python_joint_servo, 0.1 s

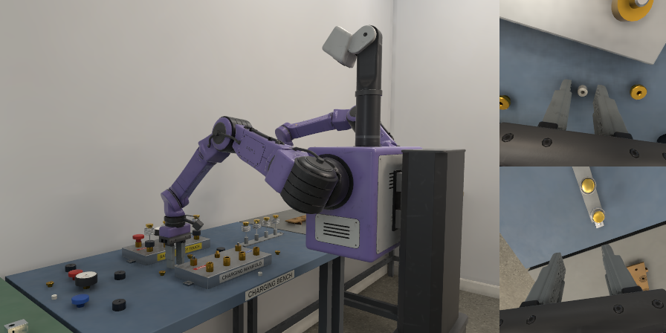R joints 142 34 20 72 113 93 -102, 577 -385 238, 0 0 -100, 98 -18 0, 50. L joints 118 -10 -2 69 24 -57 24, 607 179 18, 0 0 -100, -10 99 0, 31. Torso joints 753. Base. Camera -340 908 405, 65 -75 -6, -76 -65 0
right.servo_j([2.472, 0.586, 0.343, 1.251, 1.977, 1.623, -1.781])
right.gripper.move(0.050)
left.servo_j([2.053, -0.179, -0.031, 1.200, 0.410, -0.996, 0.416])
left.gripper.move(0.031)
torso.move(0.753)
base.move(0.000, 0.000, 0.000)

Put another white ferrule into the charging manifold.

left.servo_j([2.058, -0.179, -0.030, 1.211, 0.409, -0.979, 0.409])
left.gripper.move(0.000)
